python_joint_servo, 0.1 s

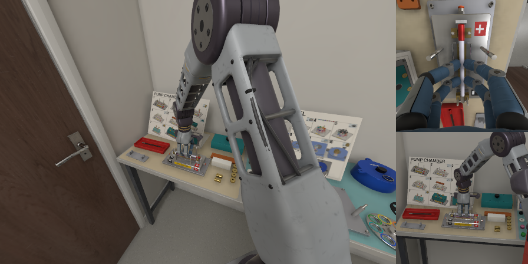R joints -6 32 106 0 42 -134, 823 54 62, 0 0 -100, -77 64 -1, 3, tips 18 -9 146, 18 10 146, -18 10 147, -18 -9 147. Torso joints 410. Base. Head -18 33. Camera 296 162 541, 80 -26 -54, -31 -95 0
arm.servo_j([-0.101, 0.565, 1.843, -0.008, 0.730, -2.343])
arm.gripper.move(0.003)
arm.move_thumb(0.018, -0.009, 0.146)
arm.move_index(0.018, 0.010, 0.146)
arm.move_middle(-0.018, 0.010, 0.147)
arm.move_ring(-0.018, -0.009, 0.147)
torso.move(0.410)
base.move(0.000, 0.000, 0.000)
head.move(-0.319, 0.574)

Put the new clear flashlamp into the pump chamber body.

arm.servo_j([-0.101, 0.572, 1.846, -0.008, 0.718, -2.343])
arm.gripper.move(0.000)
arm.move_thumb(0.018, 0.000, 0.142)
arm.move_index(0.018, -0.004, 0.139)
arm.move_middle(-0.018, -0.006, 0.139)
arm.move_ring(-0.018, 0.006, 0.139)
head.move(-0.316, 0.574)
